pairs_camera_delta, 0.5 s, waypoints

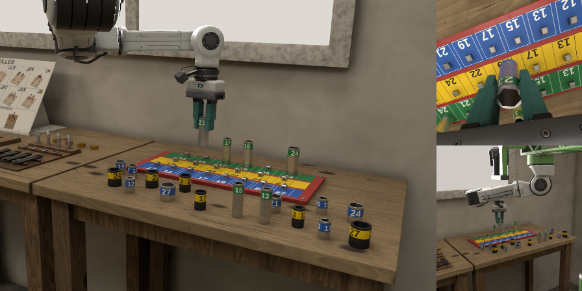R -39 -56 1167, -5 97 23, -82 -17 54, 28. Base. Camera 356, 4 -97 -24

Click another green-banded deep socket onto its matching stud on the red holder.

position x=+179 y=-4 z=+38 rotation rx=+0.0 ry=+2.6 rz=+0.2 grip=-28 | base forward=+0 left=+0 turn_left=+0.0
